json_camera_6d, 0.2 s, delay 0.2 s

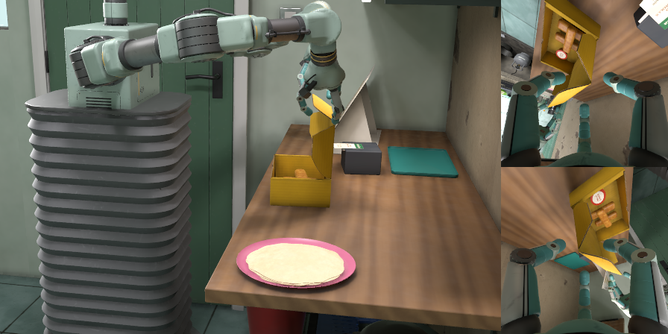R 186 -141 1568, 12 71 70, -43 -59 68, 66, tips 0 -41 147, 35 20 147, -35 20 147. L 207 -218 1834, 4 97 -23, 55 17 82, 66, tips 0 41 146, 35 -21 147, -35 -20 147. Base. Camera 558, 2 -96 -28
{"right": {"position": [0.186, -0.141, 1.568], "rotation": [-0.894, 0.382, -0.235, -0.433, -0.593, 0.679], "gripper": 0.066, "thumb": [0.000, -0.041, 0.147], "index": [0.035, 0.020, 0.147], "middle": [-0.035, 0.020, 0.147]}, "left": {"position": [0.207, -0.218, 1.834], "rotation": [-0.833, 0.161, 0.529, 0.552, 0.169, 0.817], "gripper": 0.066, "thumb": [0.000, 0.041, 0.146], "index": [0.035, -0.021, 0.147], "middle": [-0.035, -0.020, 0.147]}, "base": [0.000, 0.000, 0.000]}

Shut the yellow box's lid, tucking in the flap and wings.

{"right": {"position": [0.196, -0.146, 1.572], "rotation": [-0.993, -0.085, 0.084, 0.118, -0.816, 0.566], "gripper": 0.066, "thumb": [0.000, -0.041, 0.147], "index": [0.035, 0.020, 0.147], "middle": [-0.035, 0.020, 0.147]}, "left": {"position": [0.216, -0.220, 1.827], "rotation": [-0.997, -0.072, 0.033, 0.003, 0.389, 0.921], "gripper": 0.066, "thumb": [0.000, 0.040, 0.147], "index": [0.036, -0.020, 0.146], "middle": [-0.035, -0.020, 0.146]}, "base": [0.000, 0.000, 0.000]}
